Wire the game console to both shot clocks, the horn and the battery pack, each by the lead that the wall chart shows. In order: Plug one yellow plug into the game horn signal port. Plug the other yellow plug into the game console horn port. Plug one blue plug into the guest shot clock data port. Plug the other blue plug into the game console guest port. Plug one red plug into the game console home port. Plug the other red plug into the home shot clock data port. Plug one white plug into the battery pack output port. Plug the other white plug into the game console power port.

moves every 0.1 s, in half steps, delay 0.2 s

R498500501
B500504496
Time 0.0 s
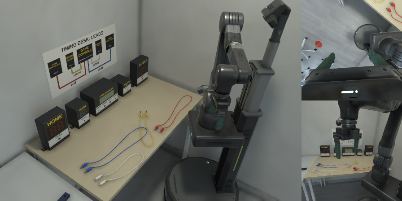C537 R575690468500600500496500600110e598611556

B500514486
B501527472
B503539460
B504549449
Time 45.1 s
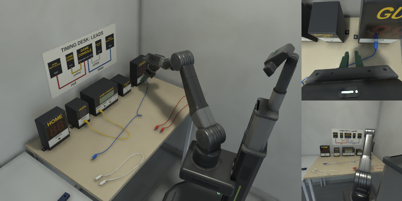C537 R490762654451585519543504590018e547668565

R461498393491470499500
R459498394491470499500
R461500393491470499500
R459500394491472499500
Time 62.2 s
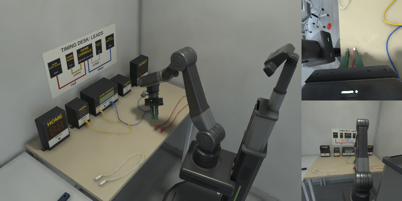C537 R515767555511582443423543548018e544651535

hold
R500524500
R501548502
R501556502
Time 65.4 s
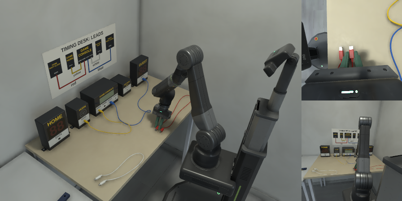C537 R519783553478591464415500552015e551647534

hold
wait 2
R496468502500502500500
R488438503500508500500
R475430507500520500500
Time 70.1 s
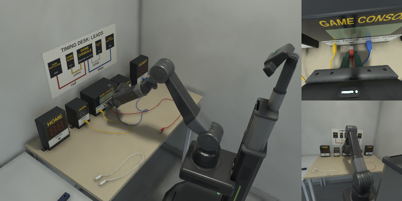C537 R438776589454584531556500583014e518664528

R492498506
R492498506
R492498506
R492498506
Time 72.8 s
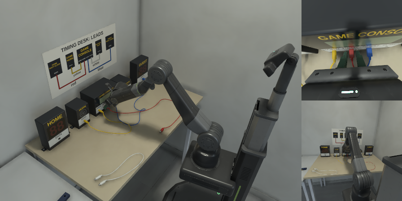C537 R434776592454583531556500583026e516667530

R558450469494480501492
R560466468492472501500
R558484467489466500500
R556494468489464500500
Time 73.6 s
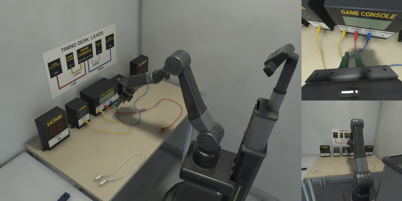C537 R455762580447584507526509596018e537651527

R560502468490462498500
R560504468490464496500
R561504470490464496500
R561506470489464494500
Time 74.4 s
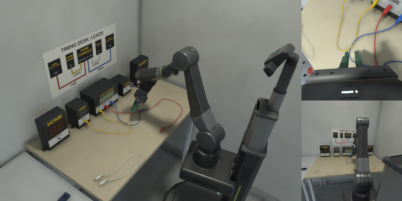C537 R480763567459585467474524594018e546649532

R564506471492464492500
R564506471494464492500
R564506471494462492500
R562504471494462492500
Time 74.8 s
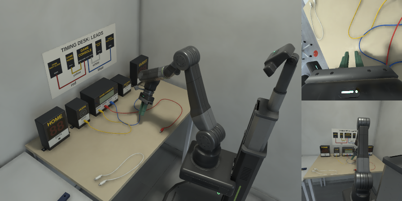C537 R494765561474584453451531582018e547649534

R563504473494464492500
R564504473496464491500
R567504474498466490500
R570506470499472492500
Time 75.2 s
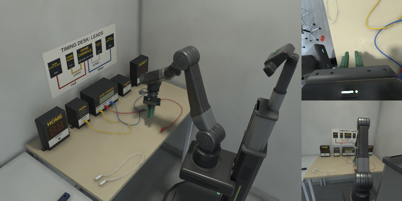C537 R508766555494583445433538564018e547649534

R568506471498482494500
R542502482498490496500
R515500494
hold
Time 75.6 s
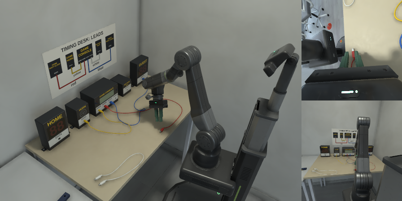C537 R521767550509582444424542549018e548647532

hold
R500524500
R501550502
R501558502
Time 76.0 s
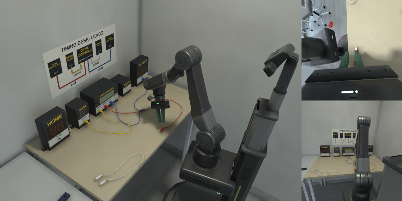C537 R524767549512582443423543547018e549647532

R502552499
R501538497
R501522497
R502508499
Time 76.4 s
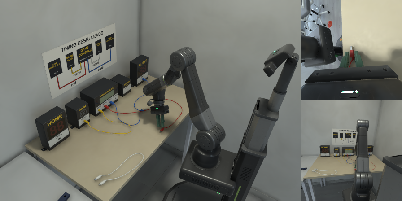C537 R524778549512581443423544547018e542653538

R505504496
R508504494
R512504493
R512508493
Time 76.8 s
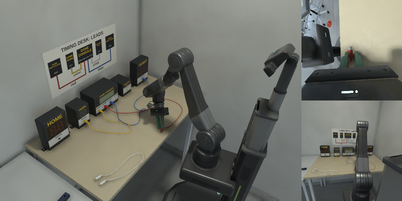C537 R525781549512581443423544547018e541654539

R510508493503500501495
R505508496
hold
hold
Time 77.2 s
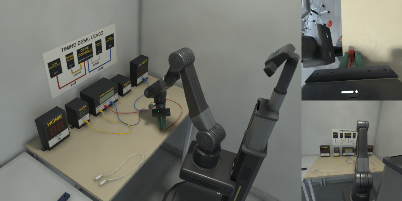C537 R527782548512582443423544547018e542654539

R501502497500500500497
hold
R501502497501500502500
R501502497508500514496
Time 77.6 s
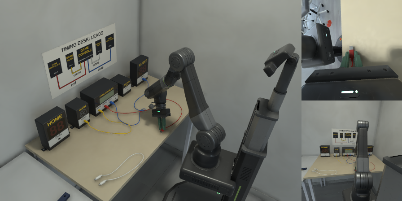C537 R527782548511582444423543547015e542653539

R503502497518500527509
R505502496520500533490
R505500496520500533500
R503500497520500533500
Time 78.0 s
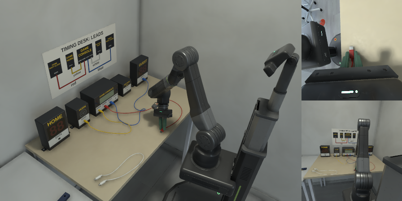C537 R527782548500587450418528550014e546650537

R504500498521500530509
R502504499512500519490
R501506497503500507493
R499506498
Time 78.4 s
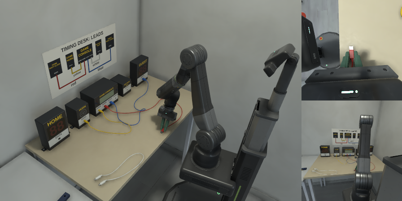C537 R528783547479591463415502552014e554645532

hold
hold
R499504498502500499500
hold
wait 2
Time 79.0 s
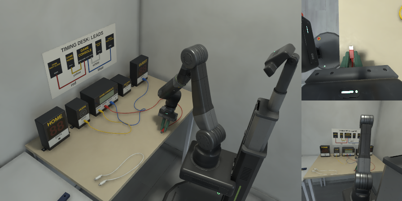C537 R528783547478590463414500552014e555645532

hold
R492476497
R482446493499504498500
R465426484500510500500
R448422479500518500500
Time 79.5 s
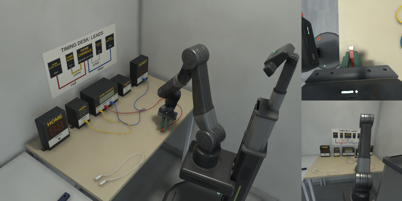C537 R527779547478591464415500552014e556644530

R427438472500526500500
R412460468500532500500
R405480466498534501500
R401494466499536503500
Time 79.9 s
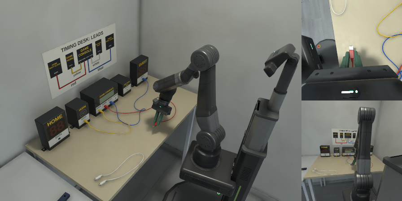C537 R514765542473591469424500565014e564638515

R401502466499536503500
R401504466500536500500
R401506466500534500500
R401506466501534502500
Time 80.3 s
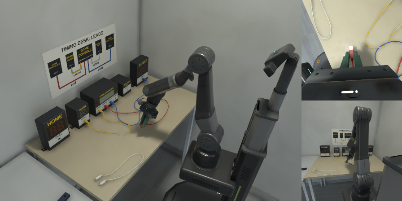C537 R492764535465591476444500583014e560638510

R403506465501536502500
R401506466501536502500
R402506468501534502500
R403506467501534502500
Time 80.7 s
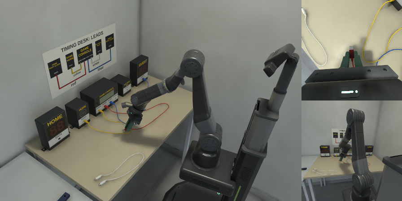C537 R473765528461591485465500594014e550641506

R403506467500534500500
R403506467500536500500
R403506467501536502500
R403504467499534503500
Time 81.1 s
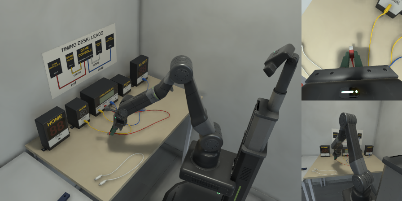C537 R449766519459591497493500600014e537646501

R404504469499534503500
R406506468501536502500
R406506468501536502500
R406504468501534502500
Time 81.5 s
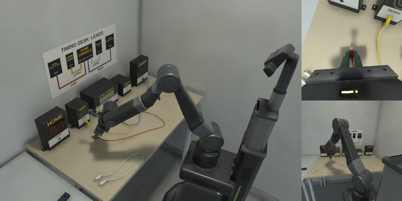C537 R427767512459591508520500598014e523654494

R406506473500534500500
R405510482500534500500
R404516495501528502500
R409520511501520502500
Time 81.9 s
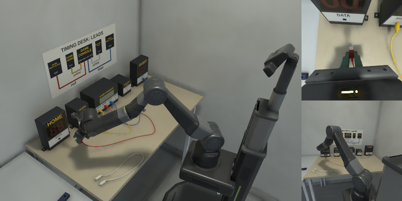C537 R406769505463591519545500589014e509667488

R429520522499510503500
R453518527
R477508518
hold
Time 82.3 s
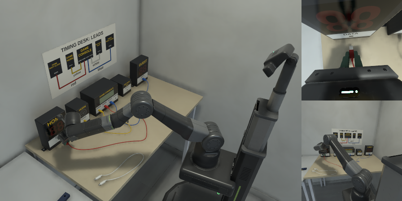C537 R388774507466591524556500583014e495685486

R500496500
hold
R503498501
hold
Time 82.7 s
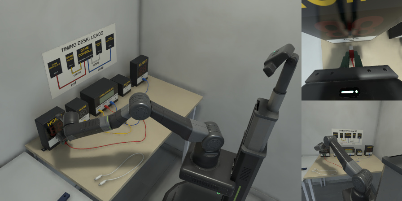C537 R386775508465591524556500583014e493689487

hold
R498498505504500505500
R494498511509502511500
R492498512508500514500
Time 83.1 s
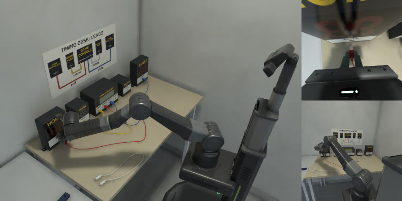C537 R386775509465590524556500583014e493689487

R493498509506500508500
R494498507502500504500
R492498506
R492498508
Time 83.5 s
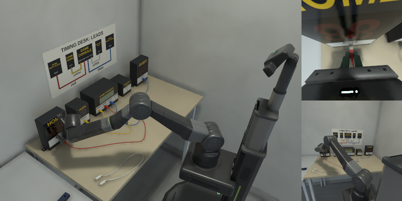C537 R384775511459586529557500582014e493688487

R495498509
R492496508
R491498508
R489498509
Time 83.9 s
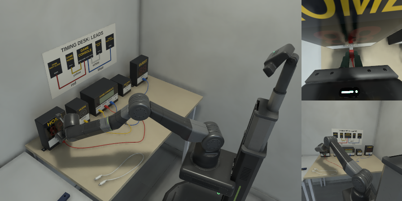C537 R382775512459587528556500583014e492690488

R489498509
R487498510
R486498513
R485498511
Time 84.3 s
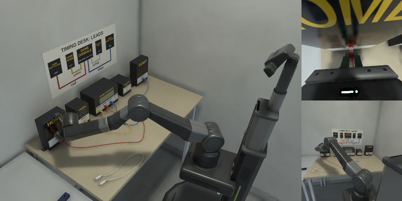C537 R381775513459587528557500582014e491692488

hold
hold
R497498503
R504498498
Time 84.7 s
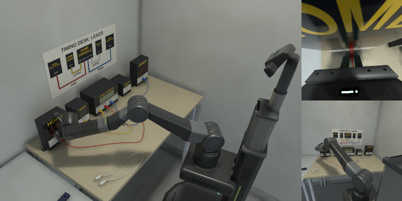C537 R380775513460587528557500582014e490694489

R506498498
hold
hold
R504498500500500500512
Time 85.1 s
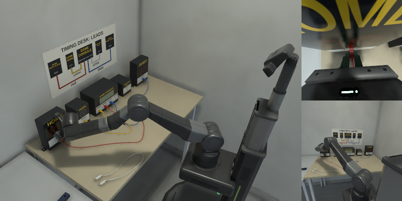C537 R380775513458586528556500583014e491692489

hold
hold
R503496501
hold
hold
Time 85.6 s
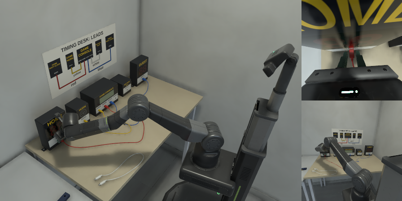C537 R380775513458586528556500583026e491692488

hold
hold
hold
R503498503
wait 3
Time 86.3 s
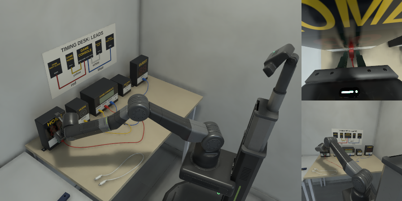C537 R380775513458586528556500583026e491692489

R514468492500500500504
R527440482500498500500
R542432467500488500500
R551448456499476498500
R553466451499468498500
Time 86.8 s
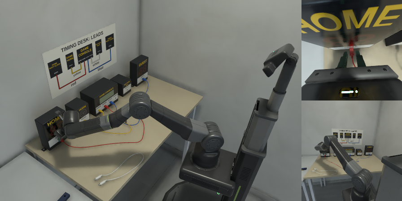C537 R383768511458586528556500583029e494686488

R553484451499464498500
R551496450498464496500
R551500450498462496500
R552504449498462496500
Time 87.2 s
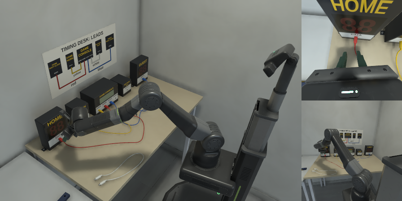C537 R394761501453587518536500593030e505672486

R553504451498464496500
R553506451498464496500
R552508449499462498500
R552508449501462497500
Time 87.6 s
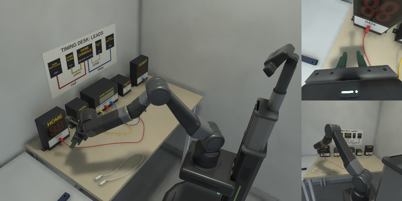C537 R405762490453588504508500600030e513664484

R553506451500462496500
R554508453498462496500
R553508451499462498500
R553510451501462497500
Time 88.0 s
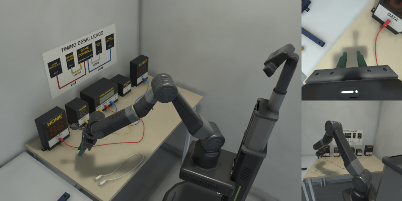C537 R416764479455589491479499598030e519659483

R554508453500462496500
R554508453500462496500
R556508452501464497500
R557508450502472499500
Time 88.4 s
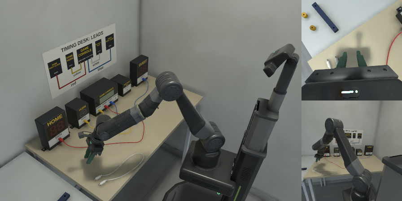C537 R426766470460590481456500590030e523656481

R556510452501480497500
R536504472499490498500
R514500492500496500500
hold
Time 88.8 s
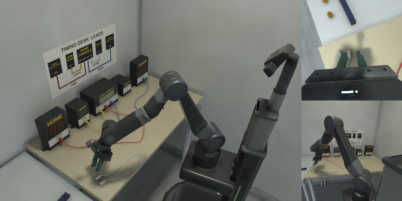C537 R440769457468591473434500576030e528653478

hold
hold
hold
R501522502
R501546502500498500500
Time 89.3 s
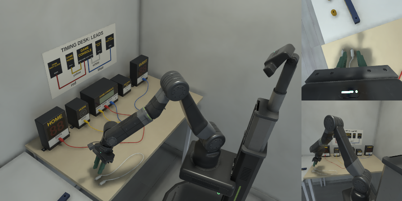C537 R441769456469591472433500574030e528653478

R501556502
R501552502
R503536501
R503518501
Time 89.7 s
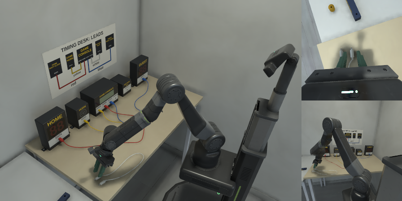C537 R441778456469591472432500574030e523656477

R503506501
hold
R503498501
R503498501498500501470
